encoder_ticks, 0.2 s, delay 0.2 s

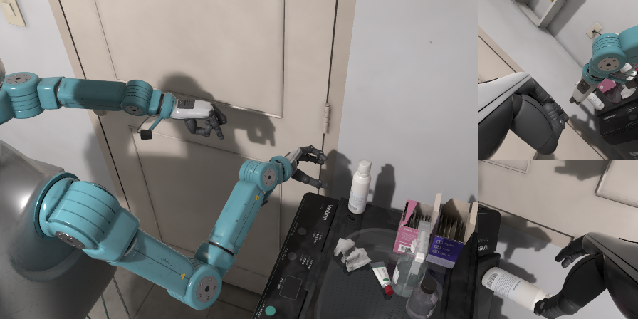R joints 13 25 12 98 -1 -49 -48, 531 -536 152, 32 -82 -48, 93 37 -1, 72, tips 15 3 124, 21 90 126, 4 90 125. L joints 81 -9 -88 67 59 -22 21, 473 -279 255, 18 -48 -86, -32 80 -51, 0, tips 21 -44 80, 17 -48 125, 6 -43 75. Torso joints 451. Camera -331 -714 1090, 63 30 -71, 38 -92 -5
2192,2338,2181,3161,2041,1489,1506,72,15,3,124,21,90,126,4,90,125,2968,1948,1041,2812,2723,1797,2287,0,21,-44,80,17,-48,125,6,-43,75,451

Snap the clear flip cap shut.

2188,2332,2179,3178,2032,1475,1509,72,15,3,124,21,90,125,4,90,125,2968,1948,1042,2813,2721,1797,2288,0,21,-44,80,17,-48,125,6,-43,74,451
